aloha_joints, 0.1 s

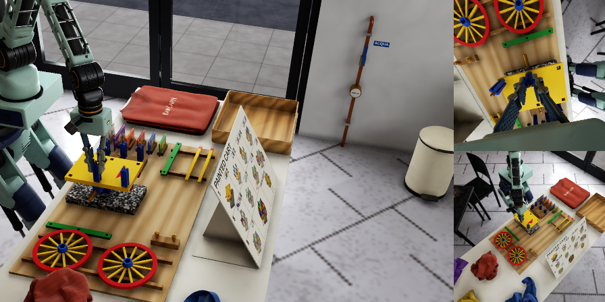R joints 28 27 -11 102 6 51 49, 423 -296 172, 1 -1 -100, -100 1 -1, 17. Torso joints 363. Base. Camera 955 -1403 1070, -12 81 -57, 98 19 7
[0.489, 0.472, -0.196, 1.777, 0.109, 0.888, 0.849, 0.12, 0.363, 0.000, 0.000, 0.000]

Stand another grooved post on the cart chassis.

[0.488, 0.472, -0.196, 1.779, 0.110, 0.886, 0.850, 0.22, 0.363, 0.000, 0.000, 0.000]
